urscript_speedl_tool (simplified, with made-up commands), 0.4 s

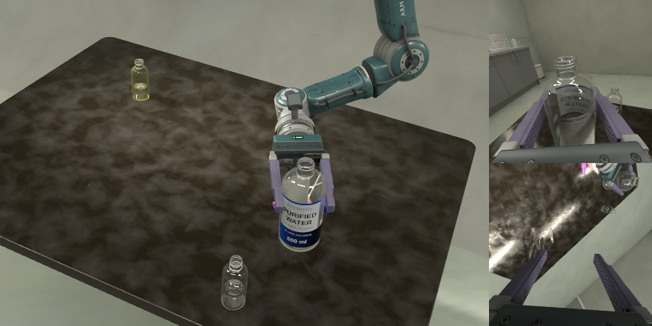R -142 361 949, 0 90 -44, 34 -42 -84, 80. L 129 605 671, 4 13 -99, -100 6 -3, 67. Camera 749, 4 62 78, 100 -6 0

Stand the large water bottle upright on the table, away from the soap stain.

right: speedl(in_tool([0.000, 0.000, 0.000, 0.00, 0.00, 0.00]), a=5)
right: rq_move(0)
left: speedl(in_tool([-0.084, 0.011, -0.003, -0.02, 0.01, -0.07]), a=5)
left: rq_move(50)
